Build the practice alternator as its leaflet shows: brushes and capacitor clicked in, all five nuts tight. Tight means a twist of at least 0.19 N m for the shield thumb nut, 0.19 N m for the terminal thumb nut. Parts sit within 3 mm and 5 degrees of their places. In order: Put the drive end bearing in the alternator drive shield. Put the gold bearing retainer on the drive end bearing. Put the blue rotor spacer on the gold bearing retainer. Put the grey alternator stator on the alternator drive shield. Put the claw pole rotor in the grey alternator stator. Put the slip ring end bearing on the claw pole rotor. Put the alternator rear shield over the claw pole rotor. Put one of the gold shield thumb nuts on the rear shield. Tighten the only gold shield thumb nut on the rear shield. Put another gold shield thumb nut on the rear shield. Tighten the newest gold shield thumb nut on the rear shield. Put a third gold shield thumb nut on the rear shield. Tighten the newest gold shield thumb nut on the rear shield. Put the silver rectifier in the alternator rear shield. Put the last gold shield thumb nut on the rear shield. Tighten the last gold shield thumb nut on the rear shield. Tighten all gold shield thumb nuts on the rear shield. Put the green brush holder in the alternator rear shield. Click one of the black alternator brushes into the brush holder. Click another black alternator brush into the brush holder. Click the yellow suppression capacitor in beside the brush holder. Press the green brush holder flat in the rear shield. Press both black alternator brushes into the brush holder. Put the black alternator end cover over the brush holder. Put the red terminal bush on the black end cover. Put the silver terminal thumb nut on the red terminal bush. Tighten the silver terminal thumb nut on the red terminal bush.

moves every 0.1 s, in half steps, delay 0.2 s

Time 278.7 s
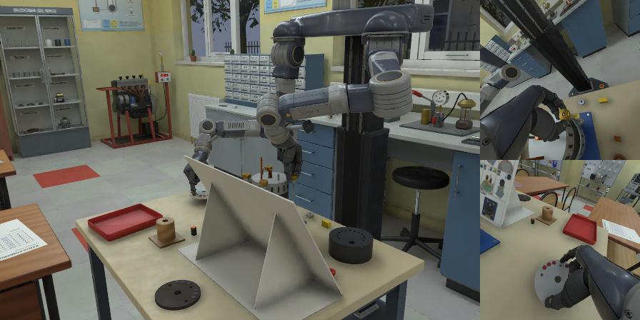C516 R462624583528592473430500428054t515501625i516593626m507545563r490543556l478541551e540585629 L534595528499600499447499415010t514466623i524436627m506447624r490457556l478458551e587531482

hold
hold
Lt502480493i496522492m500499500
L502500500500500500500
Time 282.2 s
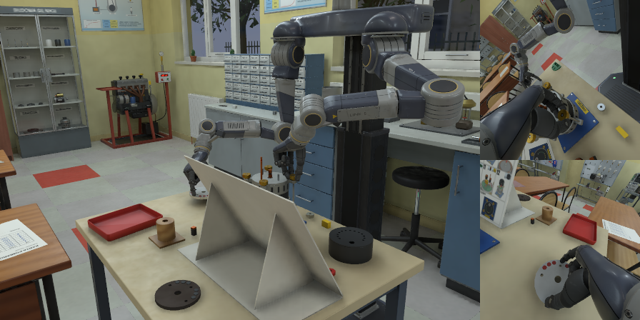C516 R462624583528592473430500428054t515501625i516593626m507545563r490543556l478541551e540585629 L535595527500600499532499405012t523467624i524436627m505444624r490460560l479461554e612537482

L508498505500568498500t486475490m500502499r500499498
L508498503500568498500t483476490i498519493m501500500l500499499
L510498505500570498500t488477490i498519494m501498501r500499499l500499499
L512498501498568498500t497481492i498519494m501497501e431480506
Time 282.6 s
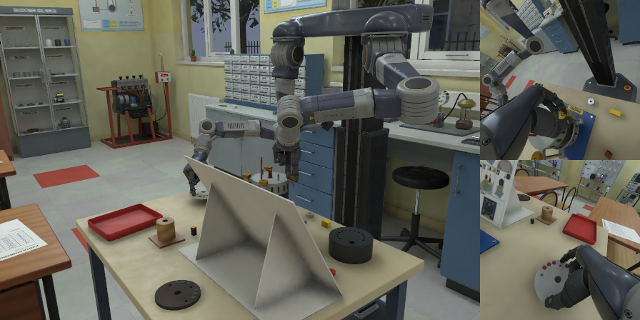C516 R462624583528592473430500428054t515501625i516593626m507545563r490543556l478541551e540585630 L534595527500600499483499401010t518466624i524433627m505448622r490459557l478459552e597534481

L513498493496546500500t510488496m500503498r499499499
Lt512492498r499499499
Lt510497500i498511496r500499499
Lt510498501m499505498
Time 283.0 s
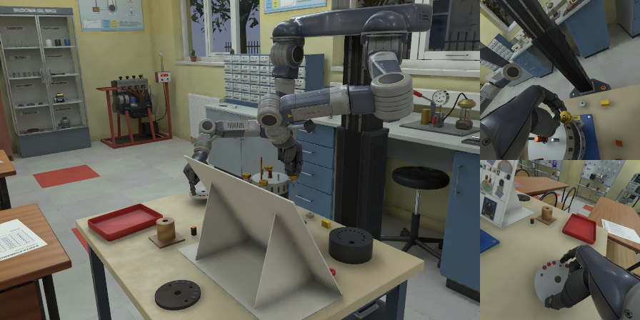C516 R462624584528592473430500428054t515501625i516593626m507545563r490543556l478541551e540585630 L535595529500600500447500415000t507449617i524441625m506444624r490458556l478459551e588532482

L502500498500500500500i498510497
Li498511497
Lm500508497
Lt508497499i498511496m500508496
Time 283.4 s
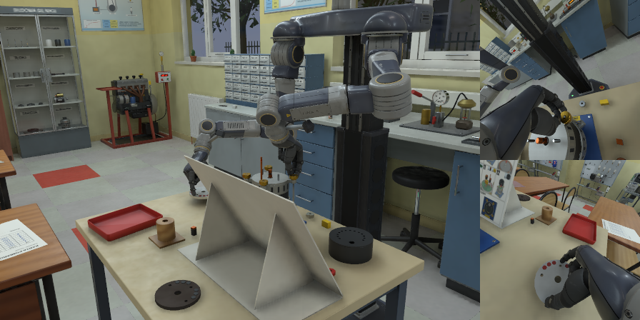C516 R462624584528592473430500428054t515501625i516593626m507545563r490543556l478541551e540585629 L535595530500600501446501416000t508450619i524441625m506442625r490457556l478459551e587532483

L502500500500500500500t508496499i498511496
hold
Lm499508496
Lt507497500
